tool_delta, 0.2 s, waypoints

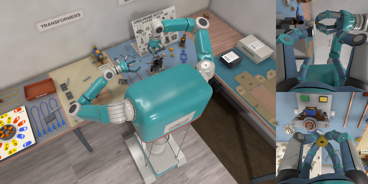R 120 937 929, -1 100 0, -98 -1 20, 18, tips 0 -15 123, 16 0 123, 0 16 122, -16 0 123. L 0 924 834, 85 1 53, -37 -71 60, 76, tips 0 44 123, 45 0 123, 0 -45 123, -45 0 123. Base. Camera 1128, 1 84 54, 100 -1 0

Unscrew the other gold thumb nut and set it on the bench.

R458502498500500545485t500514493i481500489m499481490r520500489 L500500500500500500501t500501500i500500500m500500500r500500500 B500500500
